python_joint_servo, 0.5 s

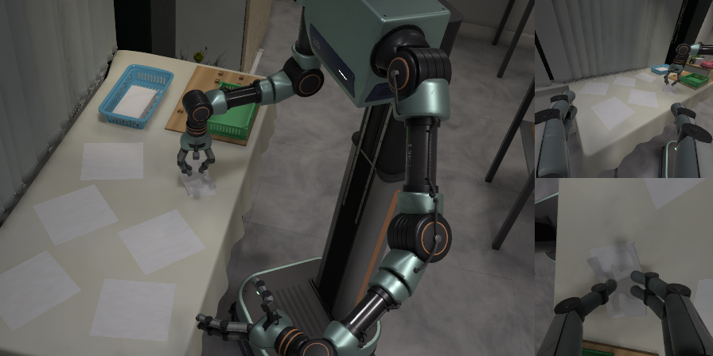R joints -8 -1 94 -1 -86 15, 367 -233 815, 0 0 -100, 97 -25 0, 18, tips 0 -18 145, 12 17 147, -12 16 147. L joints 8 43 56 121 -86 -16, 490 382 1027, 38 -89 -23, -92 -40 1, 126, tips 0 75 145, 12 -74 147, -12 -74 147. Torso joints 873. Base. Camera 801 1038 2064, -34 -64 -68, -92 38 11
right.servo_j([-0.144, -0.012, 1.648, -0.012, -1.505, 0.256])
right.gripper.move(0.018)
right.move_thumb(0.000, -0.018, 0.145)
right.move_index(0.012, 0.017, 0.147)
right.move_middle(-0.012, 0.016, 0.147)
left.servo_j([0.145, 0.743, 0.983, 2.118, -1.499, -0.274])
left.gripper.move(0.126)
left.move_thumb(0.000, 0.075, 0.145)
left.move_index(0.012, -0.074, 0.147)
left.move_middle(-0.012, -0.074, 0.147)
torso.move(0.873)
base.move(0.000, 0.000, 0.000)

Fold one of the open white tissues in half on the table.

right.servo_j([-0.174, 0.007, 1.658, 0.006, -1.483, 0.624])
right.gripper.move(0.000)
right.move_thumb(0.000, -0.006, 0.142)
right.move_index(0.012, 0.006, 0.145)
right.move_middle(-0.012, 0.004, 0.144)
left.servo_j([0.146, 0.742, 0.982, 2.118, -1.500, -0.274])
